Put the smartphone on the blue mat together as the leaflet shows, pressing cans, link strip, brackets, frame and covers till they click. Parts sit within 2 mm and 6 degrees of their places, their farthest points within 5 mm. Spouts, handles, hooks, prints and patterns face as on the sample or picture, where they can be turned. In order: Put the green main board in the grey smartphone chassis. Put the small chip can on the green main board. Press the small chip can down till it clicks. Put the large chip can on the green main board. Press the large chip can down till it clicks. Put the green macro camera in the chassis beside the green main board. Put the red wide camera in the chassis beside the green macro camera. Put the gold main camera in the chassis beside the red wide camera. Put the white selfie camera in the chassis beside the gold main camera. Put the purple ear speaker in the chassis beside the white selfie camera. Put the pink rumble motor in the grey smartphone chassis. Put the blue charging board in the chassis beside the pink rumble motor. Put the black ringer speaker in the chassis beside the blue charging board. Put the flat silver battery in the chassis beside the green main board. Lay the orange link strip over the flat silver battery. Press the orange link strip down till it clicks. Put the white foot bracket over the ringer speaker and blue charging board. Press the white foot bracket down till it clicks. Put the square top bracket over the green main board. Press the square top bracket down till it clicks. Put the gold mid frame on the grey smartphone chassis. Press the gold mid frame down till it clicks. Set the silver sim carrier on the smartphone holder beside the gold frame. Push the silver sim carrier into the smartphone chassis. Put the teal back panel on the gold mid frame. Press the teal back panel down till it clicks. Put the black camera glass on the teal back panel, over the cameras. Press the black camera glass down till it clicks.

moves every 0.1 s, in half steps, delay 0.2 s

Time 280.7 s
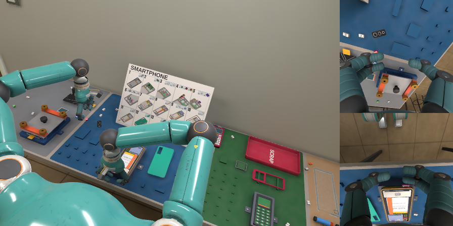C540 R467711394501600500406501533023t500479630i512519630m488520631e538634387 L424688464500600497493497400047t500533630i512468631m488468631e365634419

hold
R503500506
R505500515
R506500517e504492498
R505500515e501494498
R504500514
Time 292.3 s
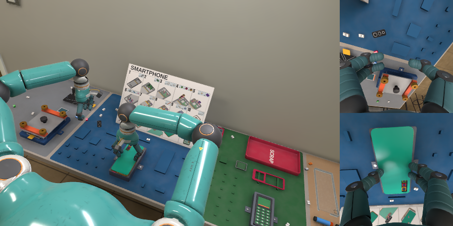C540 R477705421499600500406500533054t500463646i512534647m488534647e542635386 L424688464500600497493497400047t500533630i512468631m488468631e366634419

R500502500
hold
hold
hold
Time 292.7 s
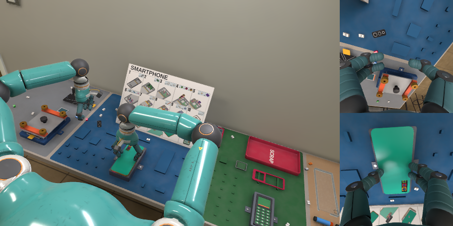C540 R477705421500600500406500533054t500463646i512534647m488534647e542635386 L424688464500600497493497400047t500533630i512468631m488468631e366634419

Rt500505499i500497499m500496499
Rt500501500i500501500m500500499
Rt500497500i500505500m500505500
Rt500495500i500506500m500506500
Rt500494500i500506500m500506500
Rt500495500
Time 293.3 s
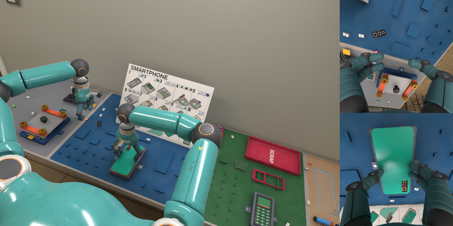C540 R477705421500600500406500533059t500462646i512537647m488537647e542635386 L424688464500600497493497400047t500533630i512468631m488468631e366634419

hold
hold
R500498500t500501500
R500496500
R500490500
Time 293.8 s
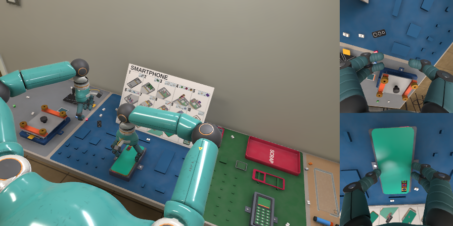C540 R477705421500600500406500533066t500457646i512541647m488541646e542635386 L424688464500600497493497400047t500533630i512468631m488468631e366634419

R500484500
R500486500
Re499486497
hold
